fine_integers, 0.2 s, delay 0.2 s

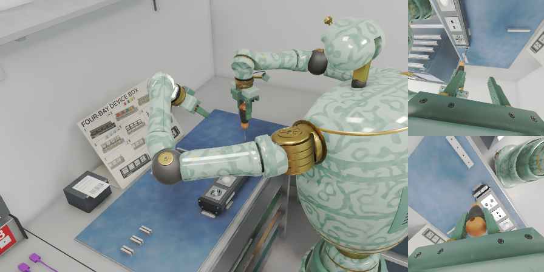R 483 76 217, 0 0 -100, -100 1 0, 33. L 512 255 285, 12 -67 -73, 98 17 0, 55. Base. Camera -416 778 904, 72 -41 -56, -54 -84 -8
48273,7604,21722,22083,-22290,43,3286,51181,25455,28487,16055,19159,-6316,5539,0,0,0

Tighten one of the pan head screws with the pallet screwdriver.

48460,7607,21756,29658,-10237,62,0,51184,25454,28477,16055,19160,-6317,5539,-9,5,-4
